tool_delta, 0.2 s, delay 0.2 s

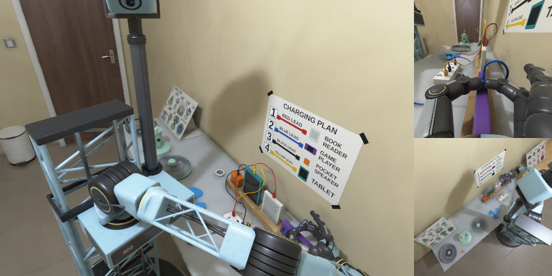R 384 827 670, -47 8 88, 88 -3 47, 1, tips 0 -13 157, 30 95 176, 0 11 159, -30 95 176. Base. Camera 940, 1 52 86, 100 -2 0

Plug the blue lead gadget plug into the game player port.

R499500500500500500523t500488501i500529482m500512501r500529482 B500500500
